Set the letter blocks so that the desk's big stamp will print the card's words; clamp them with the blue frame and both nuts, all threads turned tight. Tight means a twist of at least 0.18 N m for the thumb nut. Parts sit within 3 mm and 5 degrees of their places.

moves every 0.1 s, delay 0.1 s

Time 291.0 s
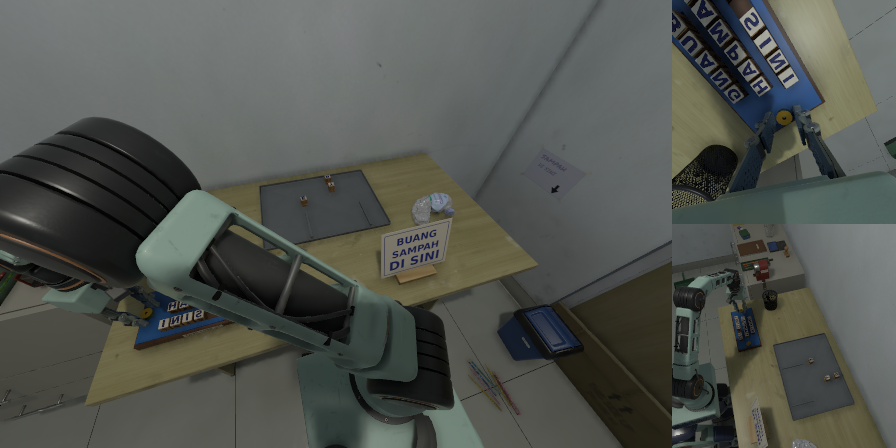C549 R382639299501600500502500400033e458529278

R500500500500457500500
R500500500500447500500
R500500501500443500500
R500500500500442500500
R500500500500442500500
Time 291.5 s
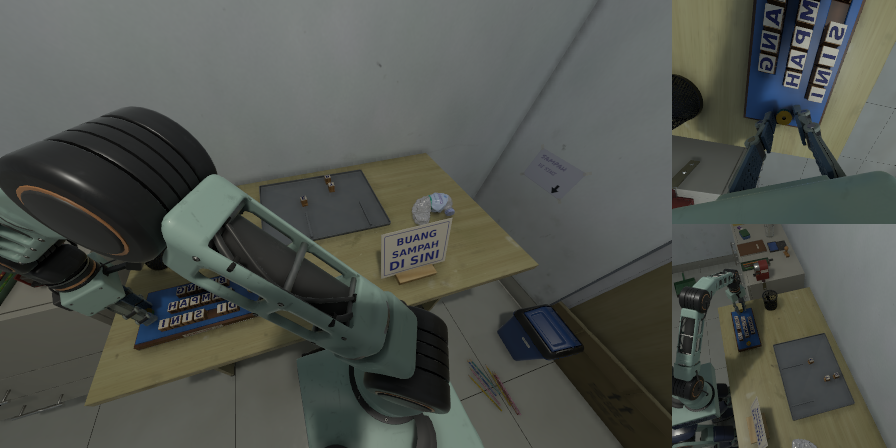C549 R382639299501600501582500443033e459529284

R500500500500442500500
R500500500500442500500
R500500500500442500500
R500500500500441500500
R500501500499442499500
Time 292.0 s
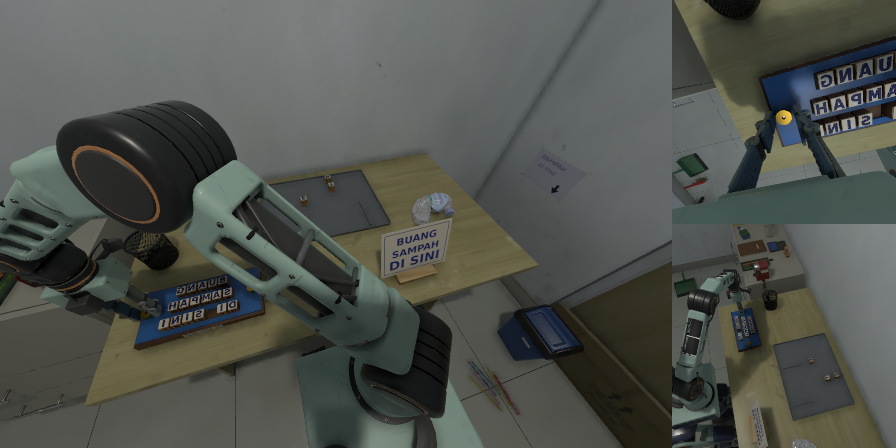C549 R382639299500600501588500547033e461530292

R500501499500442499500
R500500500500442500500e503506518
R500499500500443500500
R500500501500443500500
R500500499500442500500
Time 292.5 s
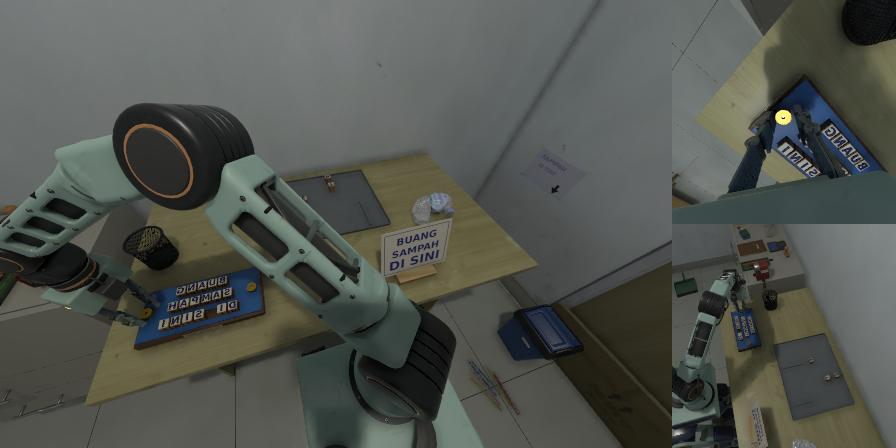C549 R382639299500600500500500600033e463533301

R501501500500442499500
R500500500500442499500
R500500500500442500500
R500500500500441500500e503510518
R500500500500441500500
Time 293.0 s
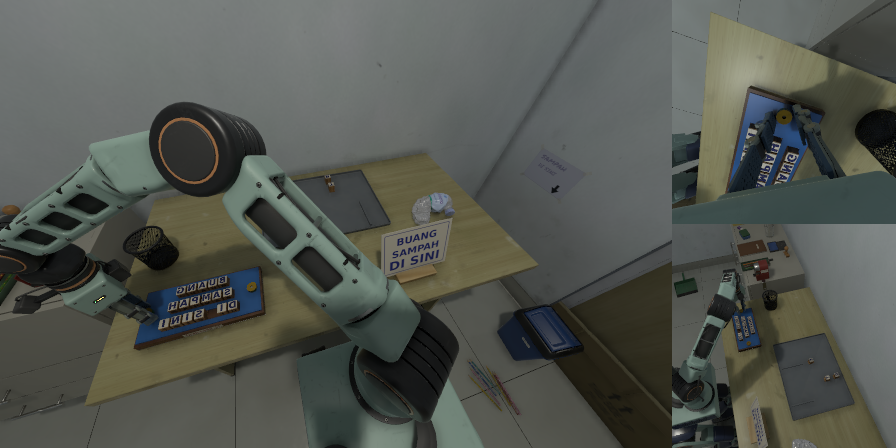C549 R382639298500600500411500546033e464538309

R499501501500442500500
R500501500500444500500
R500500500500452500500
R501500500500462500500
R500500500500479500500
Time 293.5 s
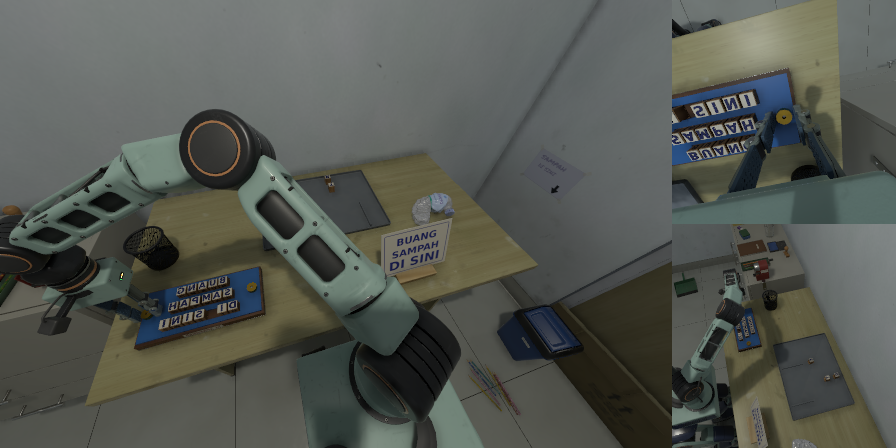C549 R382639299500600500410500456033e464543315

R500500500500493500500
R500500500500499500500
hold
R500500500500500500467
hold
hold
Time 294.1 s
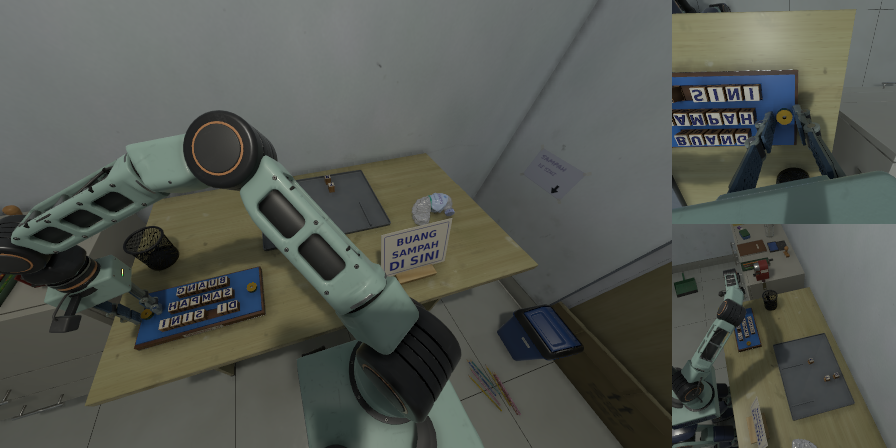C549 R382640298500600500413500450026e464543316

hold
R501500500500503500500
R500500500500515500500
R500499500500529499500e499497495
R500499500500543499500
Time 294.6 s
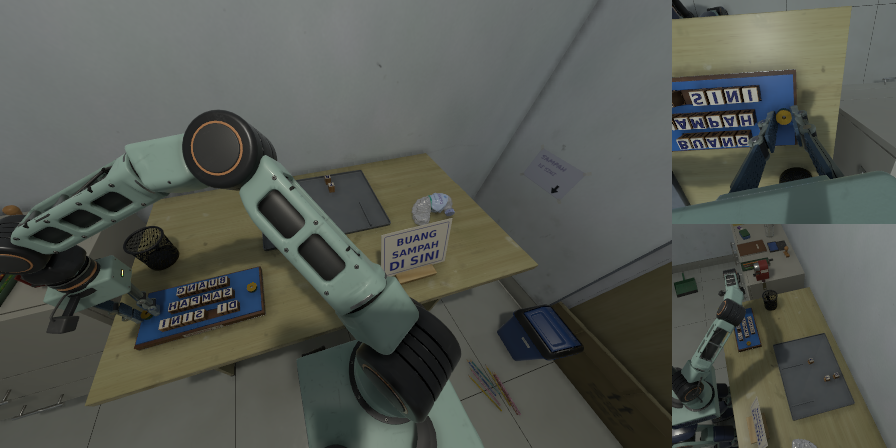C549 R382640298500600500407500464024e464543315

R501499500500553500500
R501499500500557500500
R501499500500558500500
R500499500500558500500
R500499500500559500500e498492486
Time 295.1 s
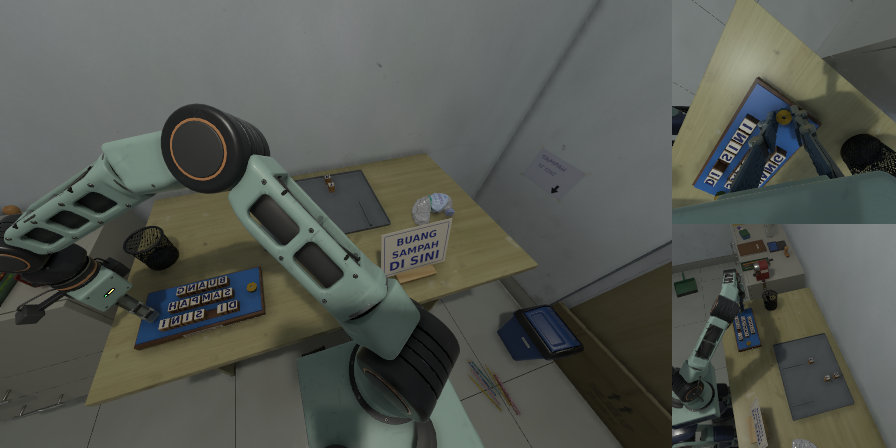C549 R382640298500600500419500559024e463537307

R500499500500558499500
R500499500500558499500
R500499500500559500500
R500499500500558500500
R500499500500558500500
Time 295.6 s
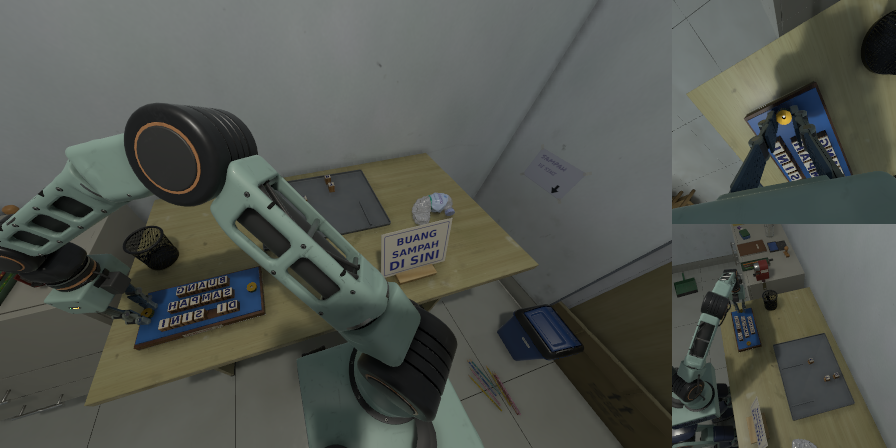C549 R382639299500600500515500599024e462533299

R500499500501558500500
R500499500501558500500
R500499500500559500500e498496487
R501499500500558500500
R501499500500559500500
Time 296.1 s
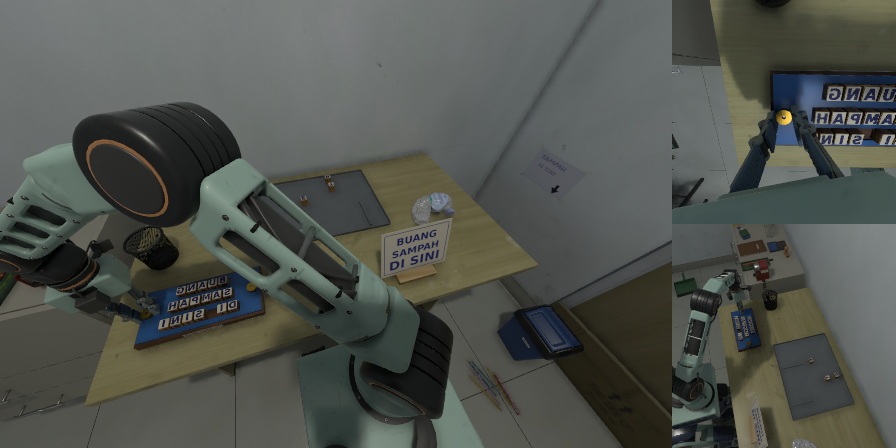C549 R382639298500600500594500533024e461530291

R501499500500558499500
R501499500500558499500
R501499500500558499500
R501499500500558500500
R501499500501558499500
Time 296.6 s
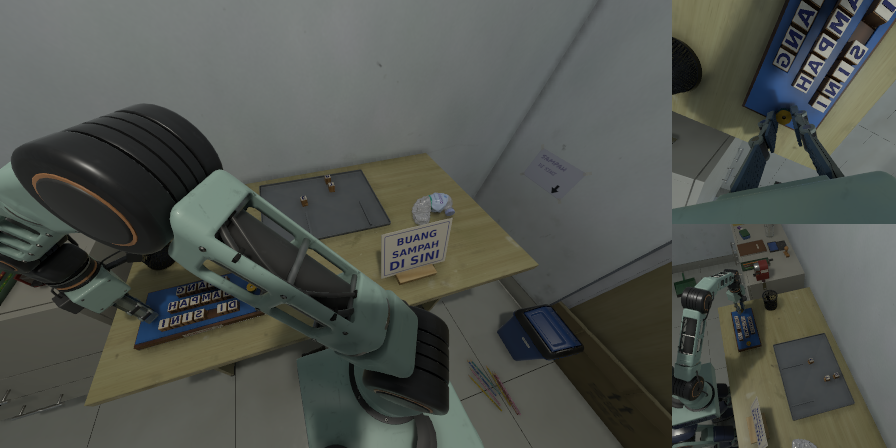C549 R382640299500600500573500432024e459529282

R501499500500557499500
R501499500500549500500
R501499500500537500500
R501499500500521499500
R501499500500507499500
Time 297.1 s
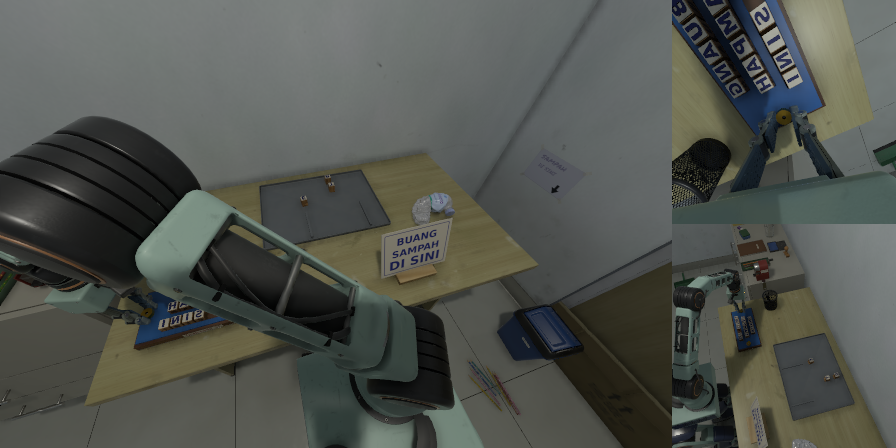C549 R382640299500600500495500400024e458529276

hold
hold
R501499500500500500510
R501499500500500500509
hold
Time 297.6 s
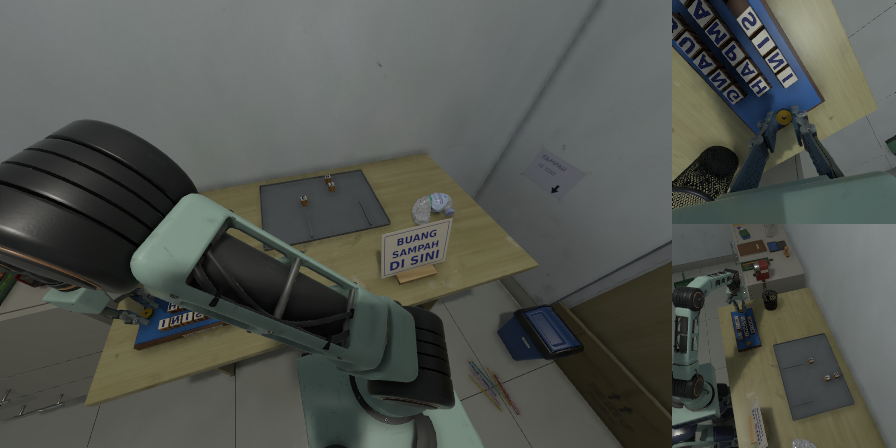C549 R382639299500600500492500400032e457529276

hold
R500500500500492500500
R500500500500478500500
R500500500500463500500
R500500500501451500500
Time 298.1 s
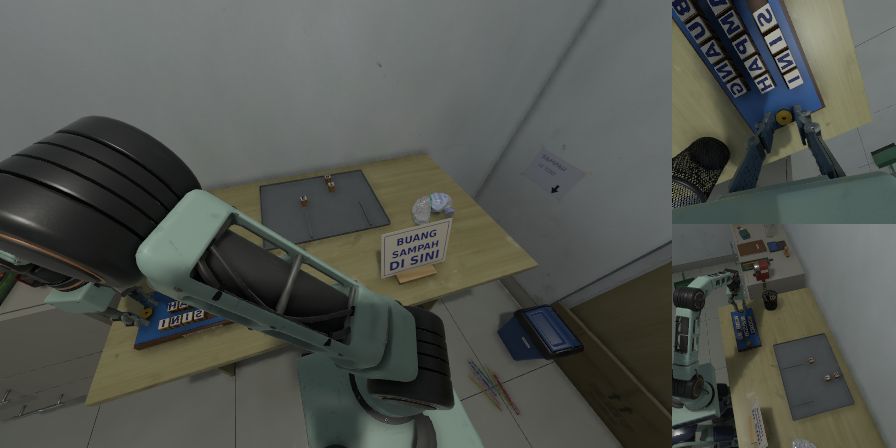C549 R382639299501600500523500403033e458529278

R500500500500444500500
R500500500500441500500
R500500501500441500500
R500500500500442500500
R500500500500442500500
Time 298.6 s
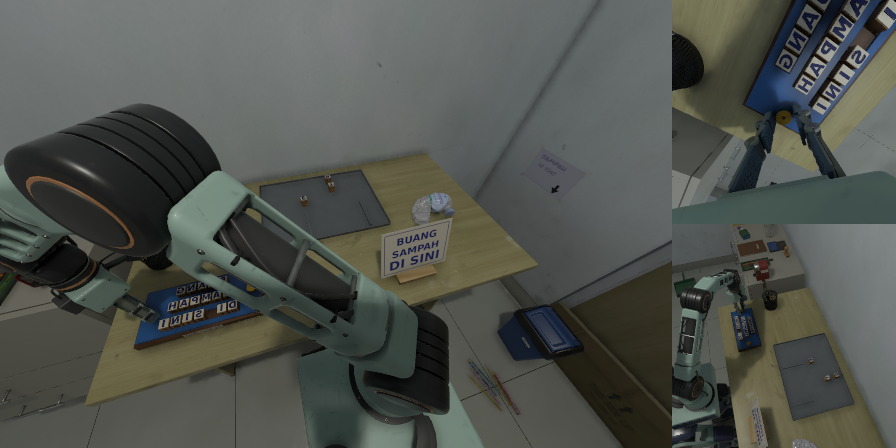C549 R382639299501600500596500473033e460529286

R500500500500441500500
R500500499500442500500
R500501500500443499500
R500501500500442499500
R500500500499442500500
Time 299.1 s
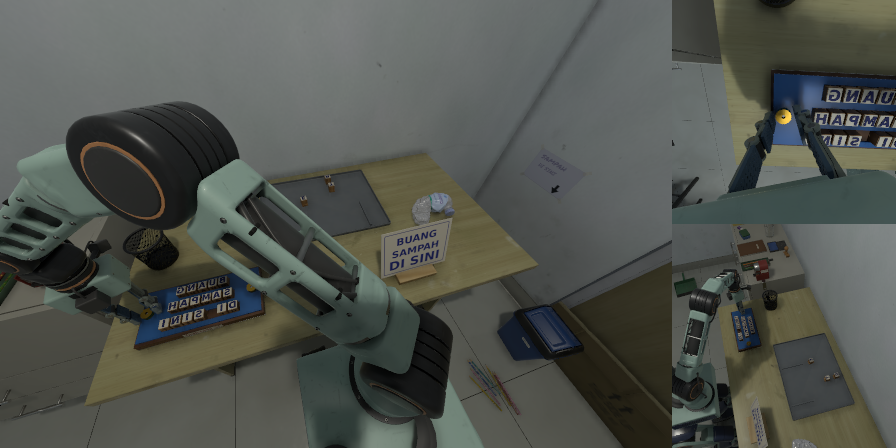C549 R382639299501600501569499573033e461531294

R500499500499442500500e504506520
R500500500500441500500
R499501500500442500500
R500500499500442500500
R500500500500442500500
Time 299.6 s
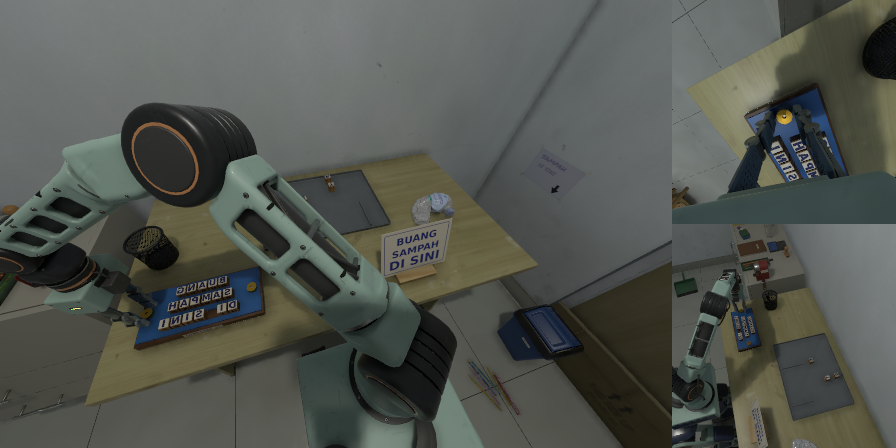C549 R382639298500600500467500594033e463534303

R500500500500443500500
R500500500500443500500
R500500501500442500500
R500500500500441500500e502512517
R500501500500442500500
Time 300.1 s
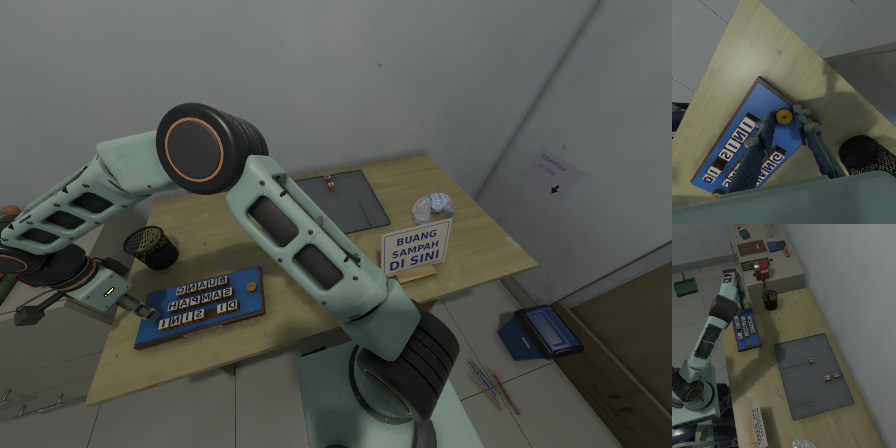C549 R382639298500600500401500515033e464539311

R500500500500447500500
R500500500500456500500
R500500500500471500500
R500500500500486500500
hold
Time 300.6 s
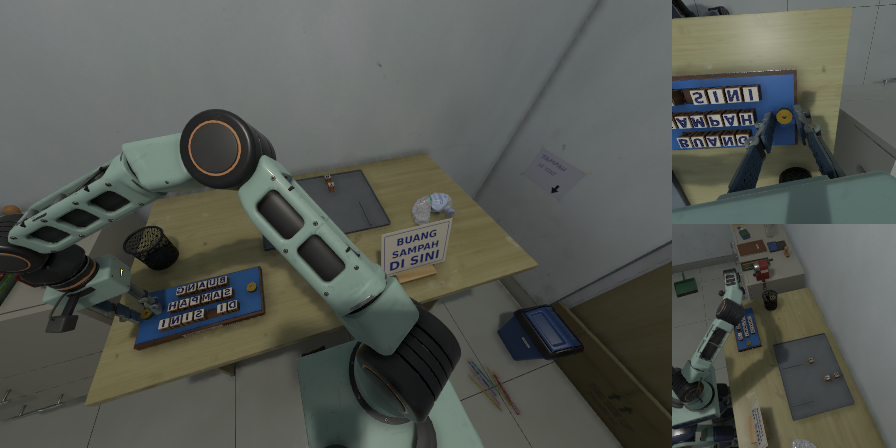C549 R382639298500600500413500450033e464543315

hold
R500500500500501500467
hold
hold
hold
R500500500500502500500
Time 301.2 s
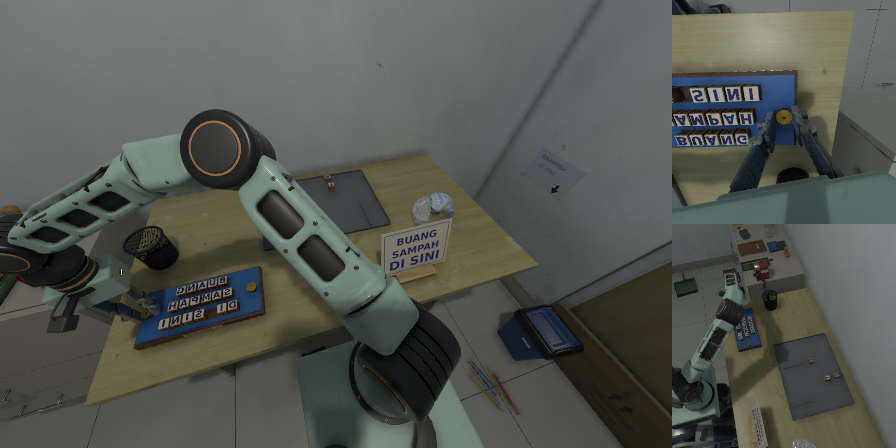C549 R382639298500600500413500451025e464543315

R500500500500514500500
R500500500500530500500
R500500500500544500500
R500500500500553500500e499492490
R500500500500558500500
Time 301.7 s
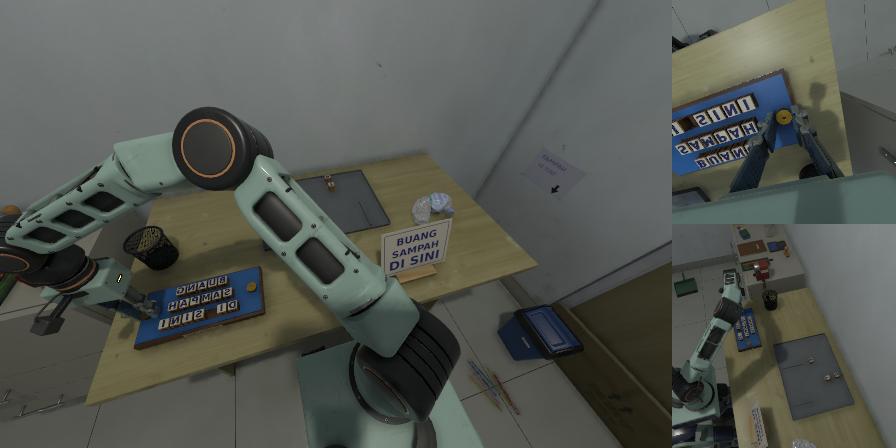C549 R382639298500600500400500498025e464539311

R500500500500559500500
R500500500500558500500
R500500500500558500500
R500500500500558500500
R500500500500558499500
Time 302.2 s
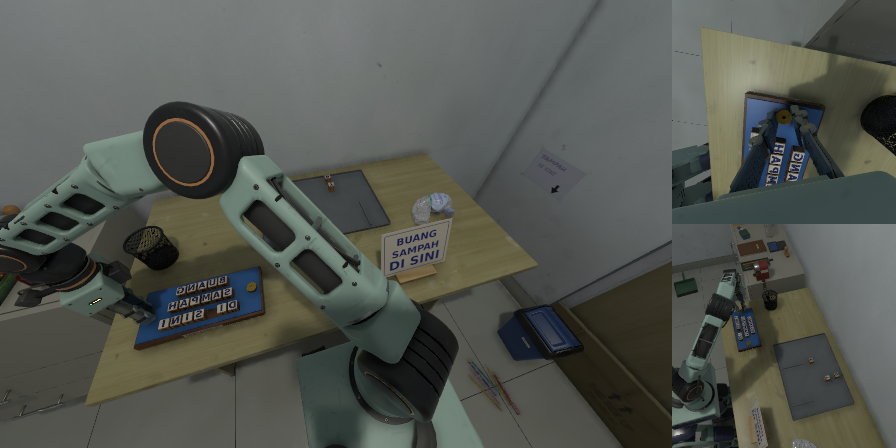C549 R382639298500600500452500588025e463534303

R500500500500559499500
R500500500500558500500
R500500500500558500500e498494487
R500500500500558500500
R500500500500558500500
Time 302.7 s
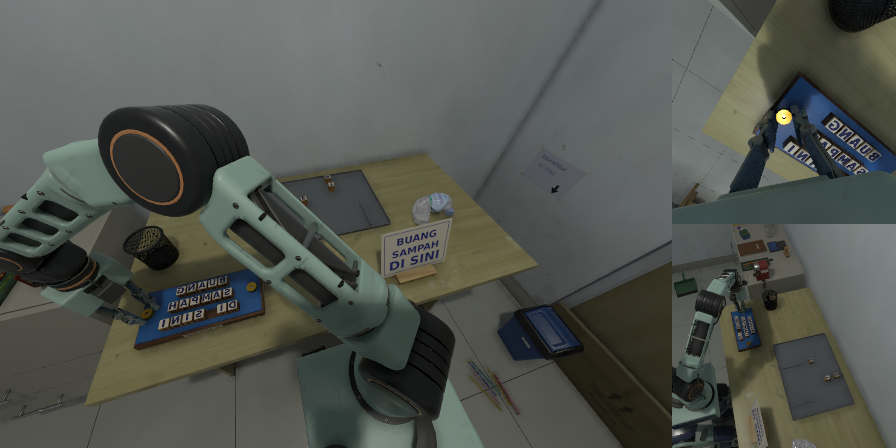C549 R382640299500600500555500583025e461531295

R500500500500559500500
R500500500500559500500
R500500500501558500500
R500500500501558500500
R500500500500559500500
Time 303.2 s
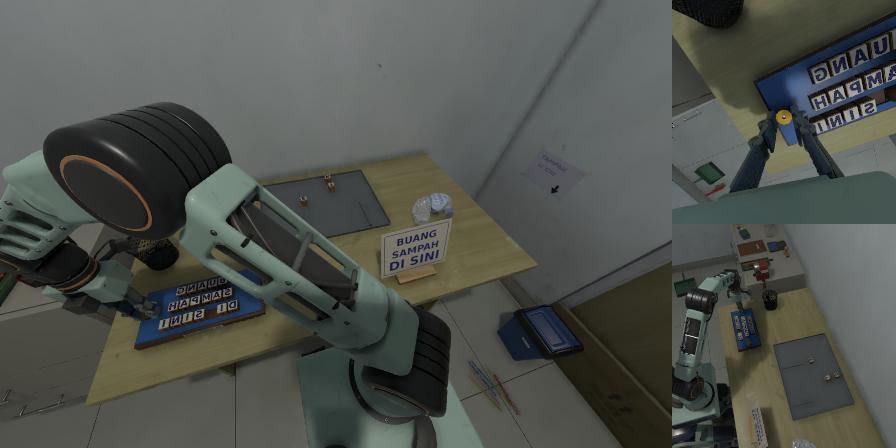C549 R382640299500600500599500490025e460529286

R500500500500558500500
R500500500500557499500e497500488
R500500500500558499500
R500500500500557500500
R500500500500550500500
